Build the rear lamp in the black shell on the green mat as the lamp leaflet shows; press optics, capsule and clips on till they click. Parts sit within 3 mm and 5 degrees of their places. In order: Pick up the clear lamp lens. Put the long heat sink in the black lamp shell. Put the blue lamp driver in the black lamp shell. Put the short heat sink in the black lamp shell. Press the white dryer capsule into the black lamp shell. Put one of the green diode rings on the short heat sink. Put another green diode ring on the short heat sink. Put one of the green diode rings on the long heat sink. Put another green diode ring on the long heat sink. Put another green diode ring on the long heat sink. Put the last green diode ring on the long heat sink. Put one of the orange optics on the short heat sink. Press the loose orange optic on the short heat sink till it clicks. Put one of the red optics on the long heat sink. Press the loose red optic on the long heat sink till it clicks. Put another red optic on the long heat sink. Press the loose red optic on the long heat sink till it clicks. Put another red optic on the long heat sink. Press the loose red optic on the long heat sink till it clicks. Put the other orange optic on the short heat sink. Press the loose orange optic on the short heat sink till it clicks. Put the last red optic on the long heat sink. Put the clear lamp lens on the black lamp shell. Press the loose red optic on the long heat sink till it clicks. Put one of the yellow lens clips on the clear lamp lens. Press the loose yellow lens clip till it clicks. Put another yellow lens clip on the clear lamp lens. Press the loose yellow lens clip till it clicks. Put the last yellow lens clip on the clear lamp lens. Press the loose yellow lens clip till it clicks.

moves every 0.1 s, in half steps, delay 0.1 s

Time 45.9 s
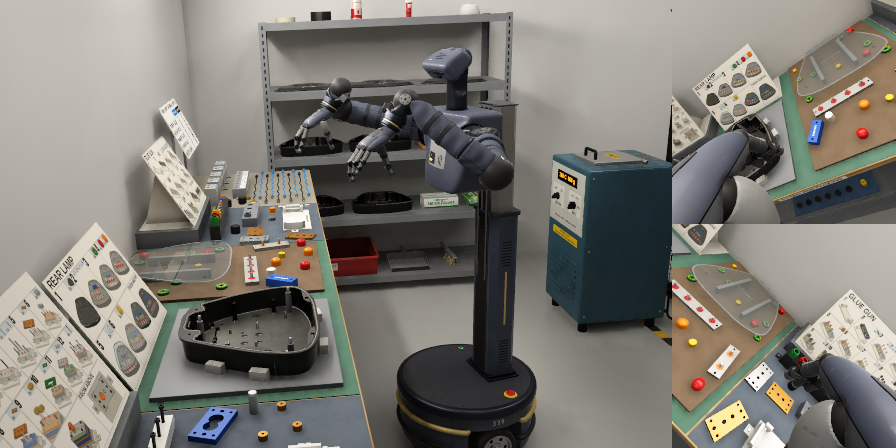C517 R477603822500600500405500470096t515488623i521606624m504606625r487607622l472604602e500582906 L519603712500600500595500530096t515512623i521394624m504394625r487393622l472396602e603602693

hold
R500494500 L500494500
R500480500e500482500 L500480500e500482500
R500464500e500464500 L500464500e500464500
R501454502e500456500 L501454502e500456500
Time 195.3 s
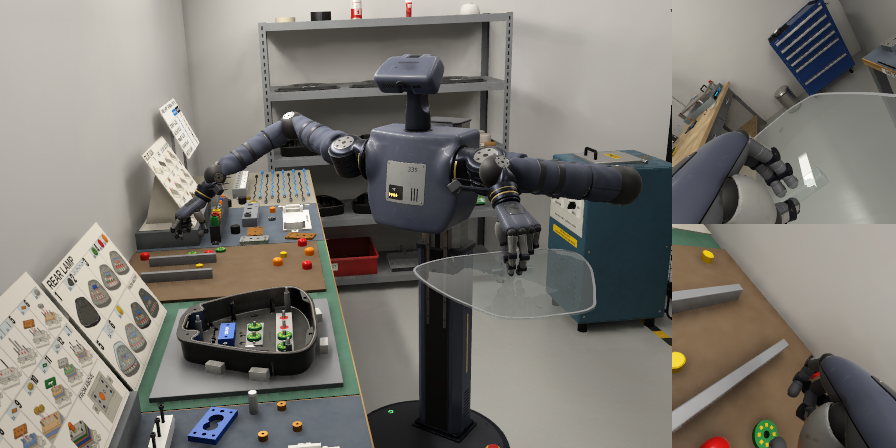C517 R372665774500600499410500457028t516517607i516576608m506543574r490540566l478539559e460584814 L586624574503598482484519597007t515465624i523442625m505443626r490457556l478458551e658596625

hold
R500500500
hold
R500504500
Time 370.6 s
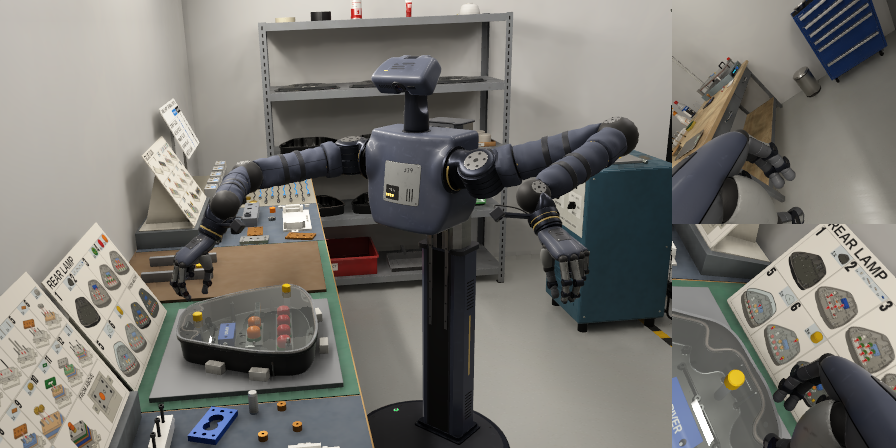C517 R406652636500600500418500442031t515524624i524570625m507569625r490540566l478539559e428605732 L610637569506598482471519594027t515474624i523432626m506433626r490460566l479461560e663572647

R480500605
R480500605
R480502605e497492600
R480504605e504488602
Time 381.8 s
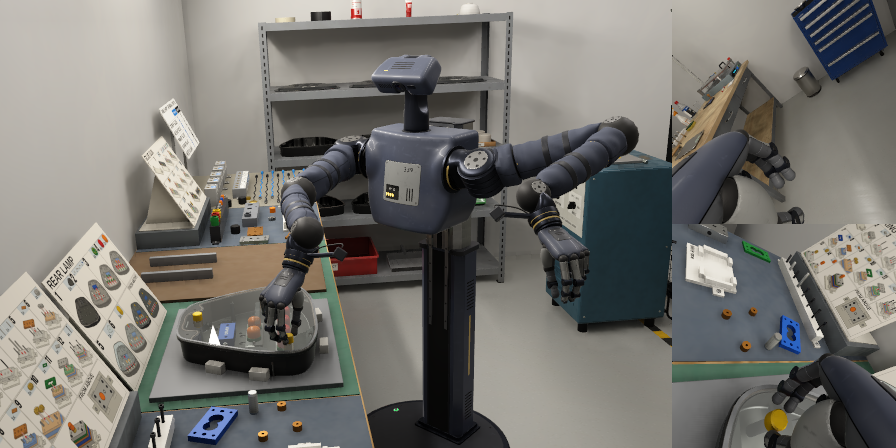C517 R467657578500600499443499418026t515526624i524567626m506567625r490540565l479539559e470607679 L610637568506598482471519594027t515474624i523432626m506433626r490460566l479461560e663572647

R487488485488500508500m501500500
R487498485487500509500
R490510488490500506500
R495520494495500504500
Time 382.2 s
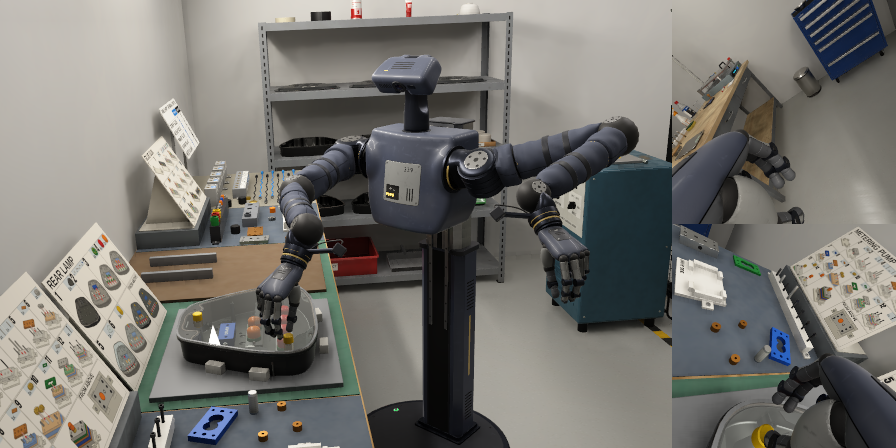C517 R465655574494599490443489418026t515526624i524567626m507567625r490540566l479539560e469608680 L610637568506598482471519594027t515474624i523432626m506433626r490460566l479461560e663572647

R500524500
R499534498
R497536497
R495534497
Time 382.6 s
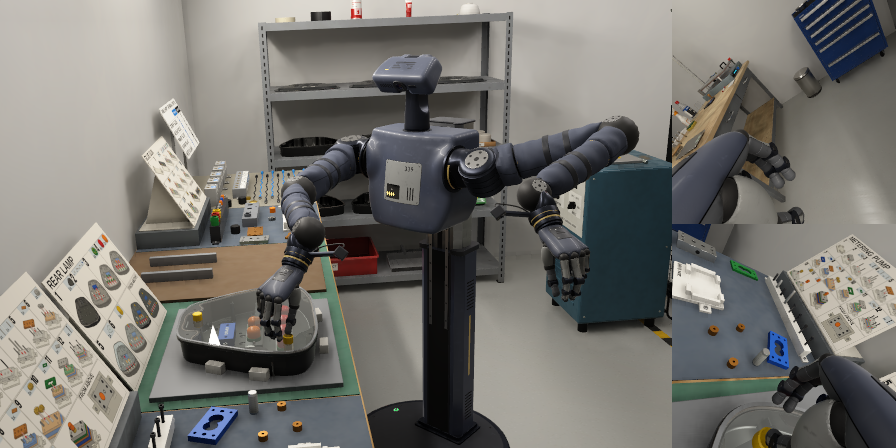C517 R465656575493599490444487418024t514528624i524567626m507567625r490540566l479539560e470608679 L610636569505598481471519594027t515474624i523432626m506433626r490460566l479461560e663571647

R495524497t502497501
R493508495
R496496498502502499500e494488502
R504494507506502495500t502497501
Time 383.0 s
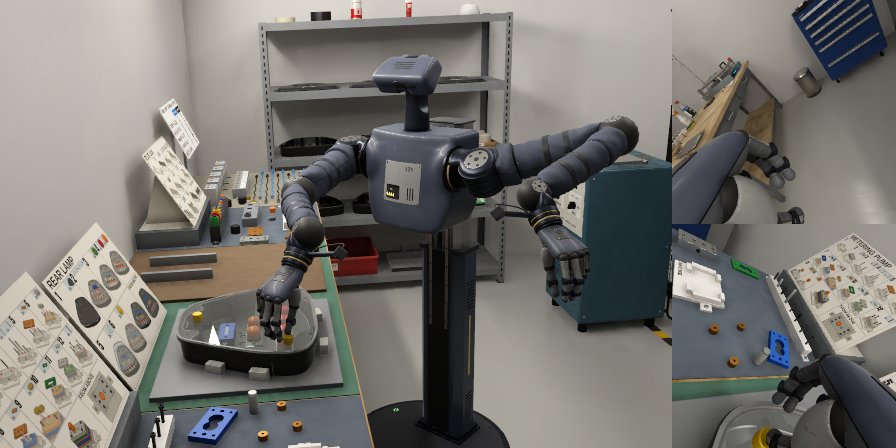C517 R465656574494599491443489418026t515526624i524567626m507567625r490540566l479539560e470607679 L610637568506598482471519594027t515474624i523432626m506433626r490460566l479461560e663572647

R510494515510500494500
R514500519513500491500t500501500
R512510516512500492500
R505520509
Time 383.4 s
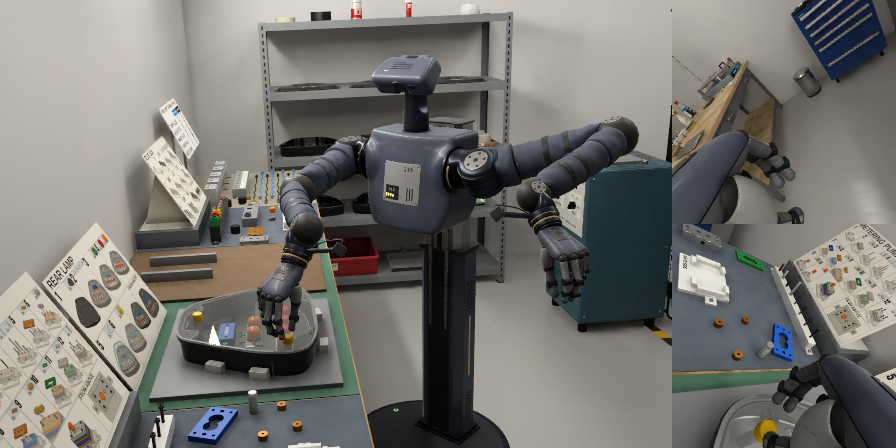C517 R467656578499600499442498418027t516525625i524567626m507567625r490540566l479539560e470606679 L610637569506598482471519594027t515474624i523432626m506433626r490460566l479461560e663572647

R501522502t499501500
R500518500
R500508500
R498502501
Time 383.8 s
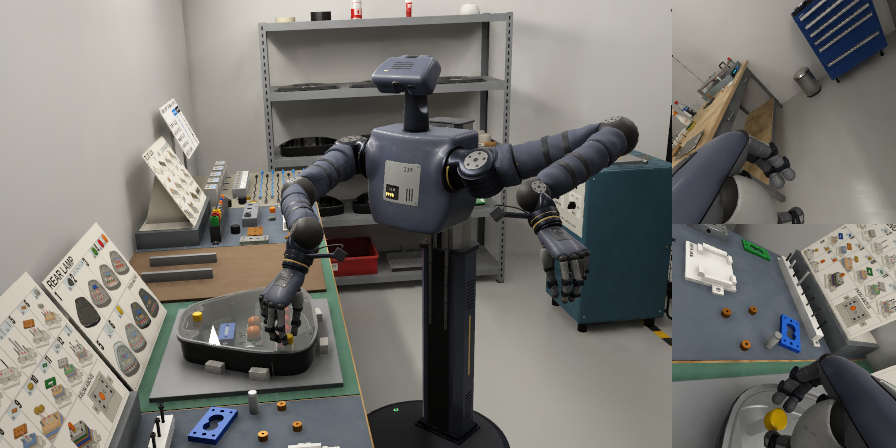C517 R468660578500600500443500418026t515527624i524567626m507567625r490540566l479539560e471608679 L610637568506598482471519594027t515474624i523432626m506433626r490460566l479461560e663572647

hold
hold
hold
R500500500t500505500i500493500m500495500
hold
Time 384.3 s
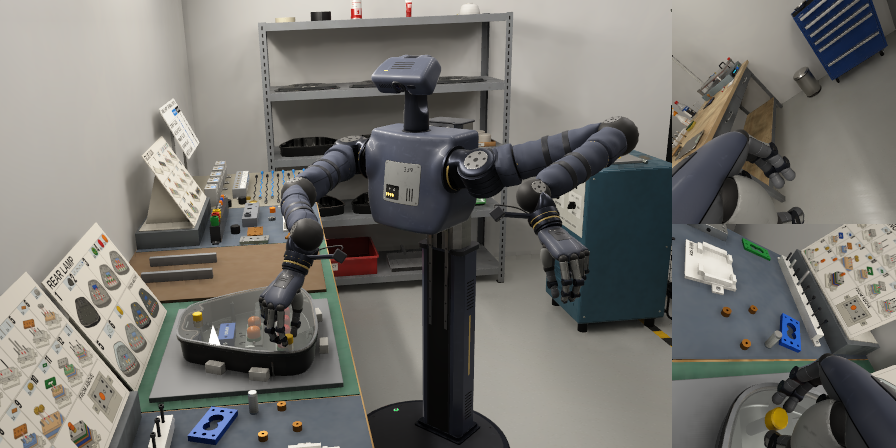C517 R467660578500600500443500418023t515528625i524566626m507566625r490540566l479539560e470608679 L610637568506598482471519594027t515474624i523432626m506433626r490460566l479461560e663572647

Rt500505500i500493499m500495500
Rt500500499i500493499m500495500
Rt500502500i499498500m499500500
Rt501509498i499495499m499497499r500500499l500500499
Rt502518495i498493497m499495497r500500497l500500497
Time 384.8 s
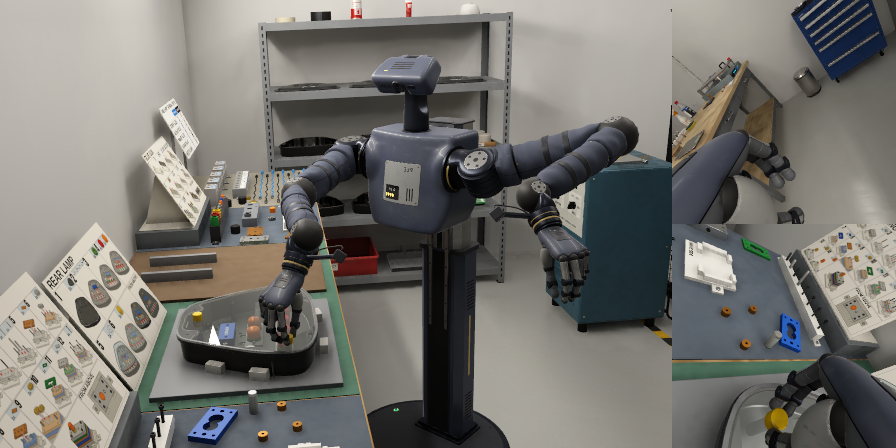C517 R467660578500600500443500418016t515530625i524560626m506561625r490540566l479539560e471608679 L610637568506598482471519594027t515474624i523432626m506433626r490460566l479461560e663572647

Rt502522492i498489496m500491496l501500497
R500498500m500492496r500500497
R499492498i498488496m500492497r500500497l501501498
R499490498l501500498
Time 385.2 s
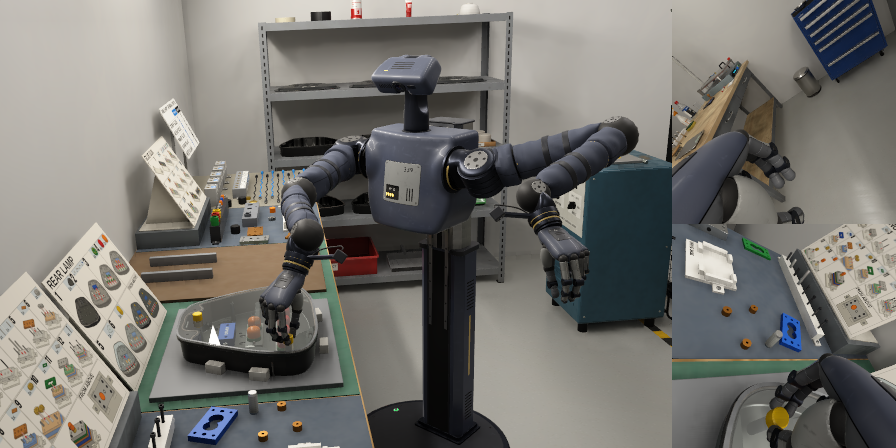C517 R467660578500600500443500418013t515532624i525560626m506560625r490540562l479540556e471608679 L610637568506598482471519594027t515474624i523432626m506433626r490460566l479461560e663572647

Rr500500497l500500498
R500492500l500500498
Ri497489496r500501497l500500498
hold
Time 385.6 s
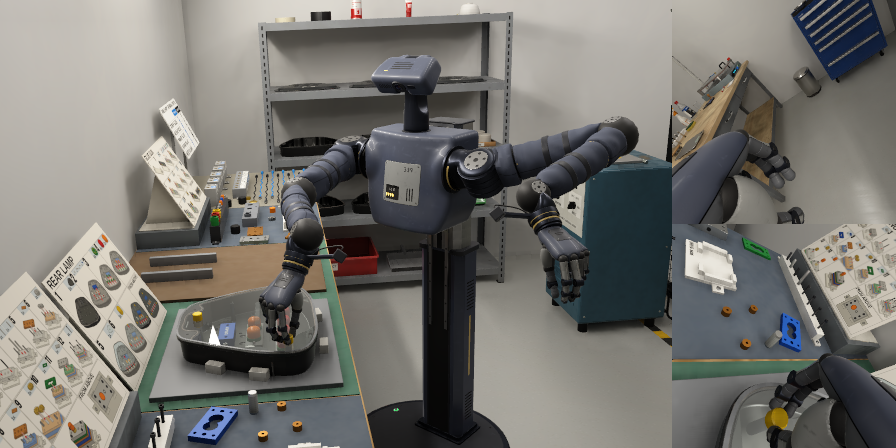C517 R467660578500600500443500418013t514532624i524560626m506560625r490541559l479540553e471608679 L610637568506598482471519594027t515474624i523432626m506433626r490460566l479461560e663572647

Rt501511497i499494498m500496498r500500499
R500496500t500501500i501500500m500500501r500499501l500500501
Rt500499500i501501500m500502500
Rt500498500i500503500m500503500r500500501
Rt500497499i500504499m500504499
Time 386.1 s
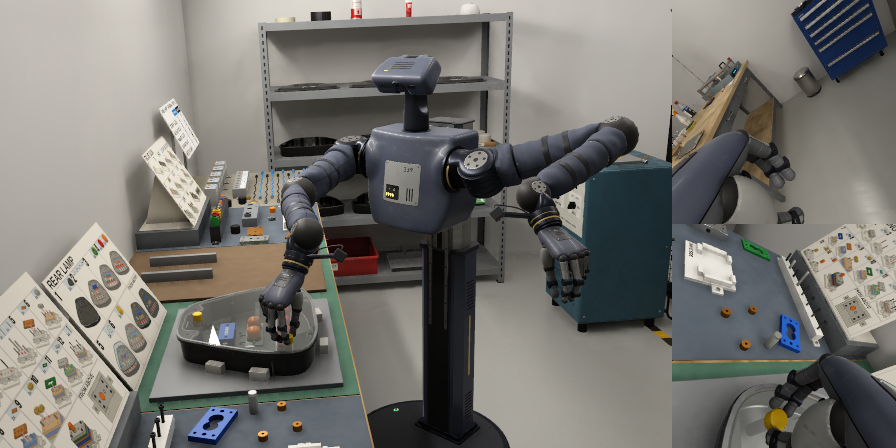C517 R467659578500600500443500418019t514528625i525562626m506563625r490540559l478540554e471608679 L610637569506598482471519594027t515474624i523432626m506433626r490460566l479461560e663572647

Rt500493500i499510500m500507500r500500502l500500502
R498490501t501493500i499509500m500508500r500501503l501500503
R498464501t501496500r500500504l501500504
R498440510r500500504
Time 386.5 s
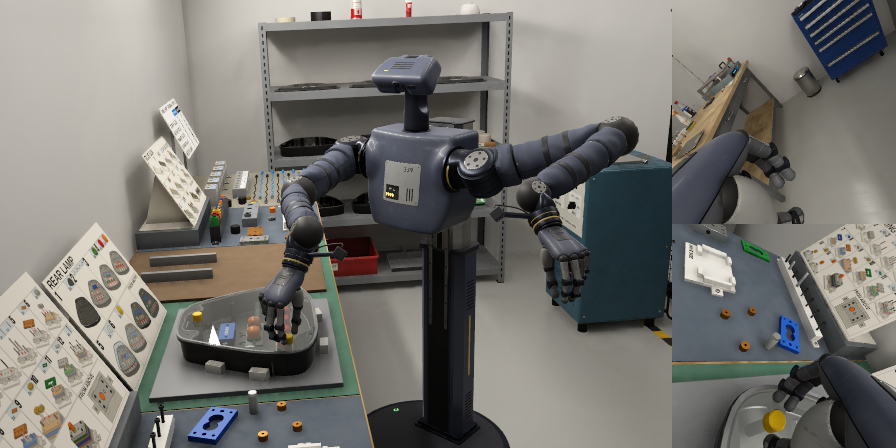C517 R467656578500600500443500418034t515522624i524571626m506570625r490541563l479539557e470606679 L610637568506598482471519594027t515474624i523432626m506433626r490460566l479461560e663572647

R494426524r500500502l500500502
R482430547r500500502e436460537
R472448575l500500501e412466560
R463468595e405480574
